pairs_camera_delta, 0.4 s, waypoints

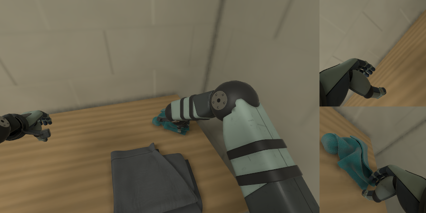R 109 111 765, 3 76 65, 44 -59 68, 30, tips 13 19 104, 17 60 105, 4 61 105, -10 62 102. L -379 79 504, -7 61 79, 26 78 -57, 50, tips 12 -8 104, 17 -71 105, 3 -71 105, -10 -72 103. Base. Head -17 37. Camera 605, 0 -79 -61

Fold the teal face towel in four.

R: position x=+1 y=+5 z=+5 rotation rx=-0.5 ry=+0.0 rz=+0.0 grip=+1 thumb thumb_x=+0 thumb_y=-1 thumb_z=+0 index index_x=+0 index_y=+1 index_z=+0 middle middle_x=+0 middle_y=+0 middle_z=+0 ring ring_x=+0 ring_y=+0 ring_z=+0 | L: position x=+0 y=+0 z=+0 rotation rx=+0.0 ry=+0.0 rz=+0.0 grip=-1 thumb thumb_x=+0 thumb_y=+0 thumb_z=+0 middle middle_x=+0 middle_y=+0 middle_z=+0 ring ring_x=+0 ring_y=+0 ring_z=+0 | base forward=+0 left=+0 turn_left=+0.0
